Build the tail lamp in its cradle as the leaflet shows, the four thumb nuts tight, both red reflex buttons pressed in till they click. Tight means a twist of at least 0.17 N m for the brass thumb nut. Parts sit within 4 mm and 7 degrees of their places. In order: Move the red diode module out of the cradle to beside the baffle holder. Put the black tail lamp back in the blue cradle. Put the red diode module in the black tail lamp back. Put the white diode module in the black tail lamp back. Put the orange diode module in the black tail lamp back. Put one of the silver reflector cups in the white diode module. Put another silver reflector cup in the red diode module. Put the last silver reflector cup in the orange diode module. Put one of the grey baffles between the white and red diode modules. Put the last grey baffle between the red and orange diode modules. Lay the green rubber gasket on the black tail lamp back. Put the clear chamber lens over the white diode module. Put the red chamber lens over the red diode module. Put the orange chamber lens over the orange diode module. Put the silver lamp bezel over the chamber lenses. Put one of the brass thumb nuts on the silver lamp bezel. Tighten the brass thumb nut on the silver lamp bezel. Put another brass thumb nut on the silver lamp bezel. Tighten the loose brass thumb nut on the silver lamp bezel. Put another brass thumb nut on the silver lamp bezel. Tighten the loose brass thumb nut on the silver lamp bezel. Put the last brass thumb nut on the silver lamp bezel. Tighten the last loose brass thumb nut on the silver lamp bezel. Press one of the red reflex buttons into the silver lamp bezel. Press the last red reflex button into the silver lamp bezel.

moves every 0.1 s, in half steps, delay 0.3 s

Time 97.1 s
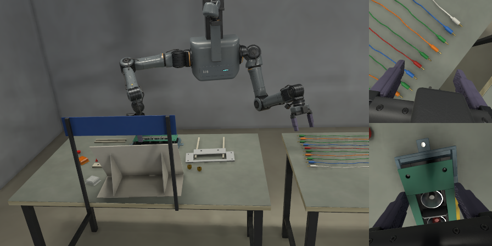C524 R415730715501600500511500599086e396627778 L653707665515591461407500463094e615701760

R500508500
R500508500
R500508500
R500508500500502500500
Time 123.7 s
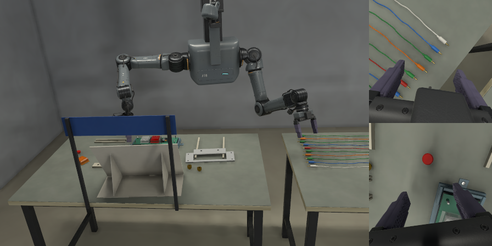C524 R389722697489598485467511594080e391620772 L651707645516591461407500462094e612701740

R381498458492468517500
R381500458493468519500
R382500456494468520500
R386502458496470520500
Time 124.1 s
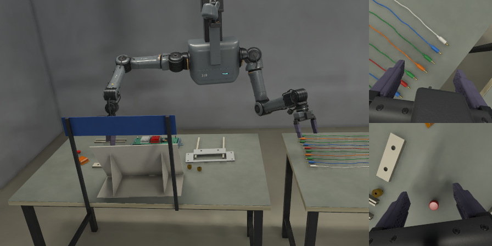C524 R363722688483596476443510582080e391622768 L651707645516591461407500462094e612701740

R402514464497474517500
R424528469496480515500
R457534483498488510500
R486532493
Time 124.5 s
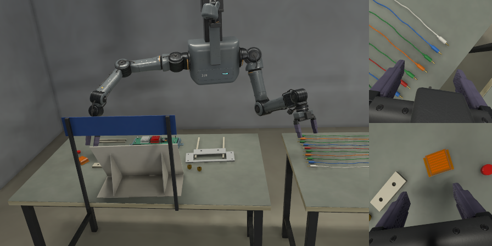C524 R337722679476592468425504566080e392629756 L651707645516591461407500462094e612701740

R499520498
hold
hold
hold
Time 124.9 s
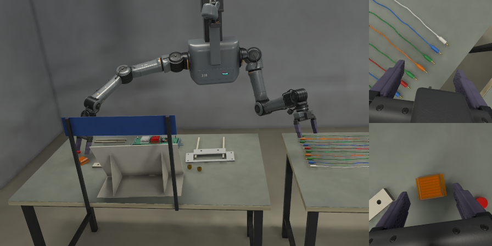C524 R329729676474590465420500560080e394634750 L651707645516591461407500462094e612701740

R499512494500500500486
R495524489
R491536485
R490542483
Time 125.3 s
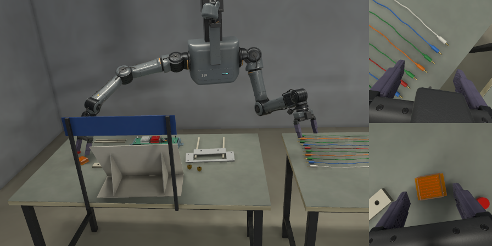C524 R329730676474590465420500560080e394635749 L651707645516591461407500462094e612701740

R491536486
R494524492
R496510495
hold
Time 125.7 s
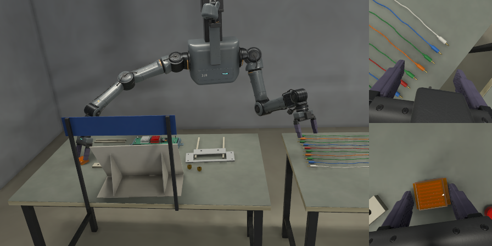C524 R327738672474590465420500560066e399643739 L651707645516591461407500462094e612701740

hold
R500500500498500501478
hold
R500500500500500500500
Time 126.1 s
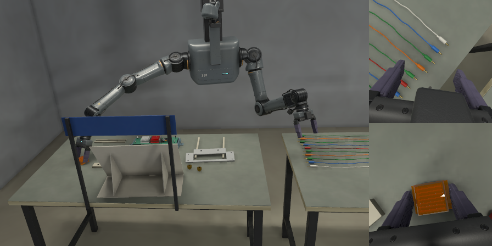C524 R326739672474590465420500560066e400645737 L651707645516591461407500462094e612701740

R500500500
hold
hold
hold
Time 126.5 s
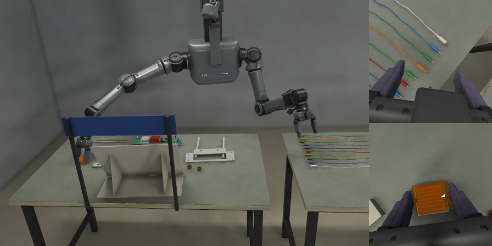C524 R326739672474590465420500560060e400645738 L651707645516591461407500462094e612701740

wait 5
R499500503
hold
hold
hold
R500486500
